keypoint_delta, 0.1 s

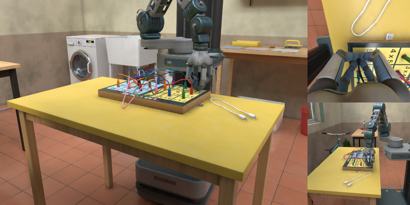R 200 294 1150, 0 100 -1, -98 0 -20, 7, tips 0 -13 157, 13 0 157, 0 13 157, -13 0 156. Base. Camera 349, 0 31 95, 100 1 0

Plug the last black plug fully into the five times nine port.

R501509500493501499507501502t500509495i485500492m500486492r514500492 B500500500
